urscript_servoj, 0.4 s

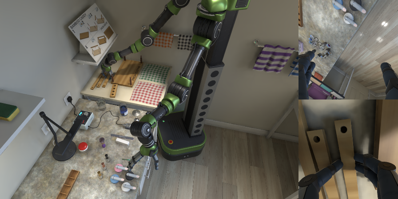R joints 9 31 35 -24 -29 -146, 662 -333 17, 1 0 -100, -90 44 -1, 20, tips 0 -19 145, 12 19 147, -12 19 147. L joints 41 34 68 -28 -105 -41, 532 686 245, 33 34 -88, -94 6 -33, 126, tips 0 75 145, 12 -74 147, -12 -74 147. Torso joints 777. Base. Camera 603 1122 1219, -15 -67 -73, -98 22 0
servoj([0.1558, 0.5367, 0.6110, -0.4126, -0.4990, -2.5399]) # right
rq_move(214) # right
set_thumb([0.000, -0.019, 0.145]) # right
set_index([0.012, 0.019, 0.147]) # right
set_middle([-0.012, 0.019, 0.147]) # right
servoj([0.7162, 0.5948, 1.1938, -0.4915, -1.8255, -0.7093]) # left
rq_move(0) # left
set_thumb([0.000, 0.075, 0.145]) # left
set_index([0.012, -0.074, 0.147]) # left
set_middle([-0.012, -0.074, 0.147]) # left
set_torso([0.777])
set_base([0.000, 0.000, 0.0000])

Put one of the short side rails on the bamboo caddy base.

servoj([0.1424, 0.4080, 0.8508, -0.4609, -0.5212, -2.5090]) # right
rq_move(243) # right
set_thumb([0.000, -0.003, 0.139]) # right
set_index([0.012, 0.005, 0.142]) # right
set_middle([-0.012, 0.005, 0.142]) # right
servoj([0.7167, 0.5942, 1.1950, -0.4913, -1.8256, -0.7100]) # left
set_base([0.000, 0.000, 0.0001])
